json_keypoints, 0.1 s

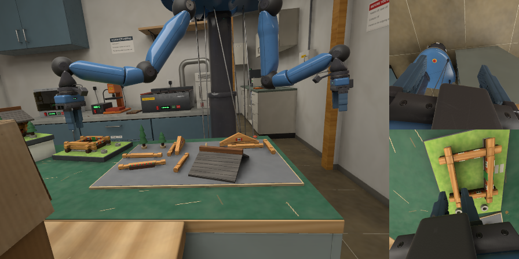R 327 -703 128, 0 0 -100, -92 40 0, 26. L 352 405 109, 7 5 -100, 88 -47 4, 94. Base. Camera 1175 -316 271, -97 9 -23, 11 99 -7
{"right": {"points": [326.5, -703.0, 248.4, 347.6, -712.6, 128.5, 305.6, -694.4, 128.4]}, "left": {"points": [343.4, 399.6, 229.0, 402.0, 378.7, 111.7, 301.4, 432.2, 107.3]}, "base": [0.0, 0.0, 0.000]}

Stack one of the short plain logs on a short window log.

{"right": {"points": [327.0, -699.5, 254.1, 351.0, -710.0, 134.1, 303.3, -689.9, 134.0]}, "left": {"points": [343.3, 399.7, 229.2, 402.0, 378.8, 111.8, 301.4, 432.3, 107.4]}, "base": [0.2, -0.1, 0.000]}
